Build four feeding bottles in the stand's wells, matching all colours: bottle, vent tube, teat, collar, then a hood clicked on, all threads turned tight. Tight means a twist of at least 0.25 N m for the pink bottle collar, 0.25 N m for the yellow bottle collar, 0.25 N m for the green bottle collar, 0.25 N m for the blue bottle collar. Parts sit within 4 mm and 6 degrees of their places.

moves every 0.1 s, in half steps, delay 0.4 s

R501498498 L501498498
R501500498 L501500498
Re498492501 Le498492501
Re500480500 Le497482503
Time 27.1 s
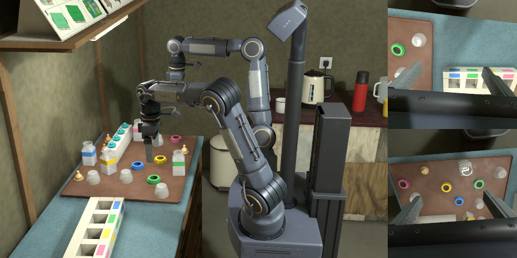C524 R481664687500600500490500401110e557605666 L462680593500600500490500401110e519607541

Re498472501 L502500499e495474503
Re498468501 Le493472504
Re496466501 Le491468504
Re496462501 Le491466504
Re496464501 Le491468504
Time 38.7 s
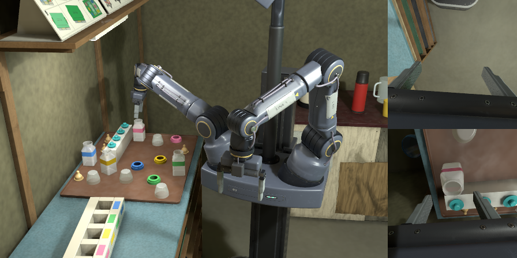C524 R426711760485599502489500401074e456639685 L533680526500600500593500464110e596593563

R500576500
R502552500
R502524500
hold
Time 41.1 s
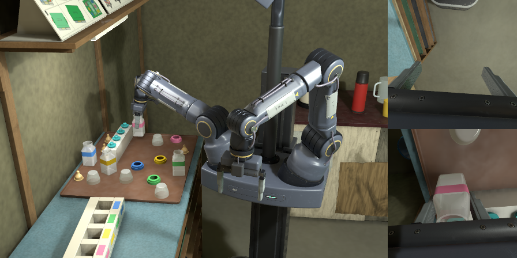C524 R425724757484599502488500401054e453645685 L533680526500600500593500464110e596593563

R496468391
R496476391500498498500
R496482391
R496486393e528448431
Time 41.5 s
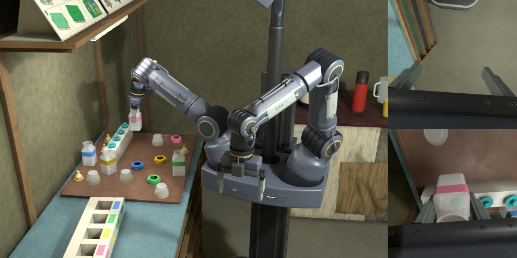C524 R424709740484599502489500401054e452627670 L533680526500600500593500464110e596593563

R495490389498498500500
R493492390
R495494389
R496498393500498500500
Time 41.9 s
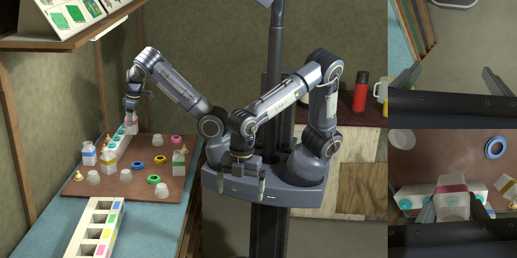C524 R423705716484599502489501401054e457612652 L533680525500600500593500464110e595593563

R495500389
R496500391
R495500389
R495500389498498500500
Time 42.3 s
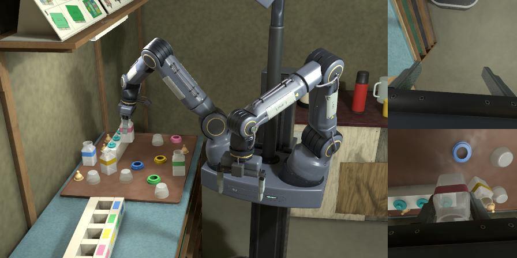C524 R421703695484599502490500401054e466601640 L533680525500600500593500464110e595593563

R494500392e528486484
R493500390
R495500389500498500500
R498498391
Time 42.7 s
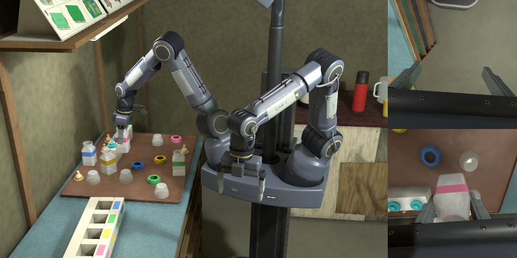C524 R420704669484599502491501400054e477594636 L533680525500600500593500464110e595593563

R498500391
R496500391
R495500389498498500500
R495500389e500510435
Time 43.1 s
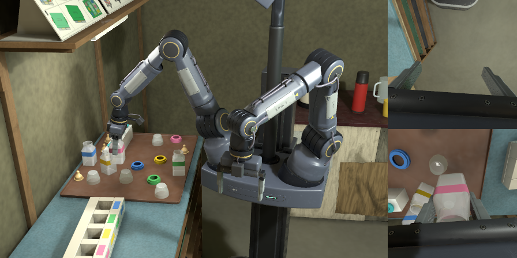C524 R418704645484599502493501400054e482592632 L532680525500600500593500464110e595593563

R495500389
R496500391500498500500
R496500393
R496500393
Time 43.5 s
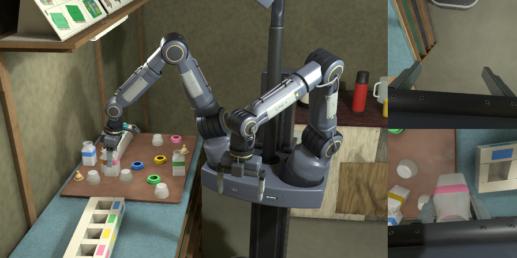C524 R417705621484599501493500400054e482592623 L533680525500600500593500464110e595593563

R495500389498498500500
R495500389
R495500389
R496500393
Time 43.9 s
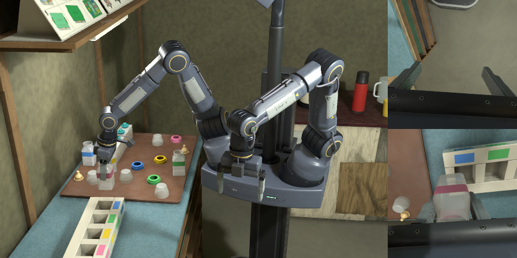C524 R415705597485599502494501400054e483596608 L533680525500600500593500464110e595593563

R496500393500498500500
R496500391
R496500393498498500500
R495502389e499556441
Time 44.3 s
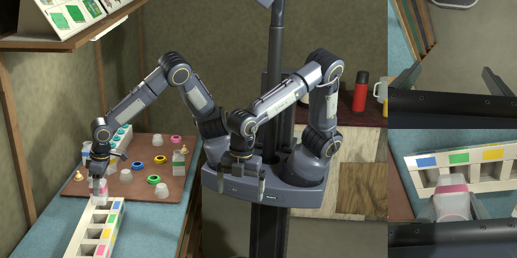C524 R414706576485599501495500400054e484602594 L533680525500600500593500464110e596593563

R496506391e495564442
R496514393
R497526415
R499536452
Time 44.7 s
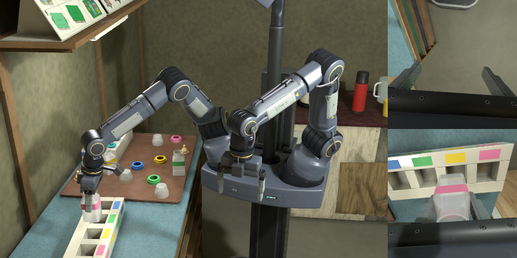C524 R412706550485599501496500400054e484611582 L533680525500600500593500464110e596593563

R499530482
hold
hold
hold
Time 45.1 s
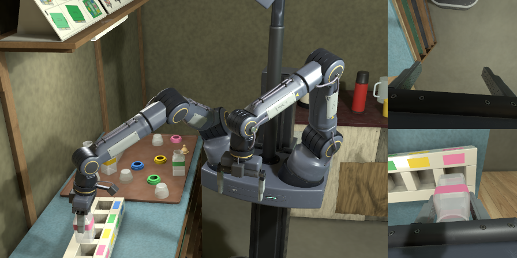C524 R411710531485599501496501400054e482625571 L533680525500600500593500464110e596593563

R502498502
hold
R505498503
hold
hold
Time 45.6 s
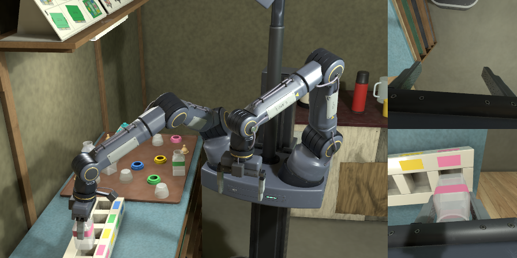C524 R411714528485599500496500400054e481628570 L533680525500600500593500464110e596593563

hold
R500508500500498502500
R500518502
R502524502
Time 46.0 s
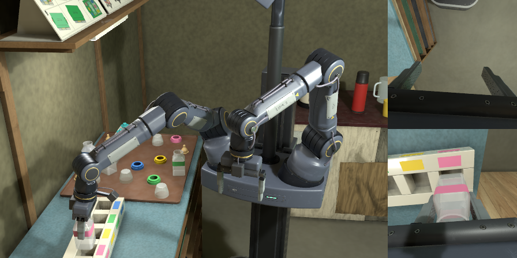C524 R411714528485599500496500400054e481628570 L533680525500600500593500464110e596593563

R502524502
R500534502
R502544502
R502546502
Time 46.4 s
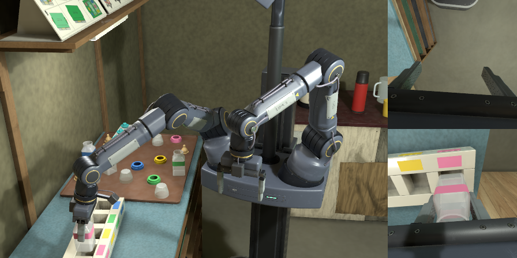C524 R411717528484599500497500400054e481629569 L533680525500600500593500464110e596593563

R502538502
R502520502
hold
hold
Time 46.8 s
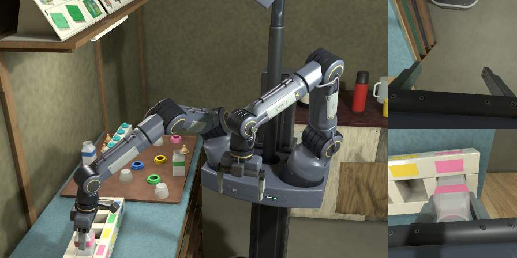C524 R411726528484599501497500400054e479633568 L533680525500600500593500464110e596593563

R502498502500500500520
hold
hold
hold
hold
